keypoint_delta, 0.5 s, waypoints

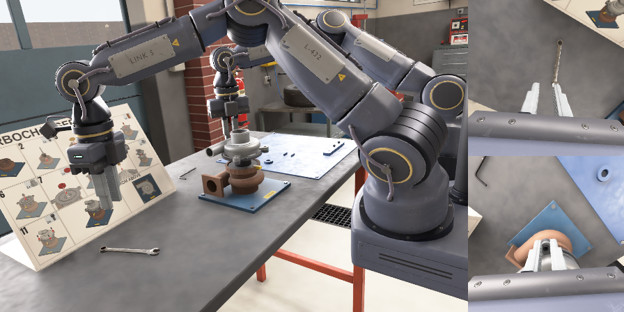R -33 258 928, 0 100 0, 97 0 26, 13. L -264 256 579, 0 100 1, 21 -1 98, 22. Base. Camera 394, -3 32 95, 100 10 0

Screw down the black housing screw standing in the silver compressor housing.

R495499498524501490479501508 L500500500 B500500500
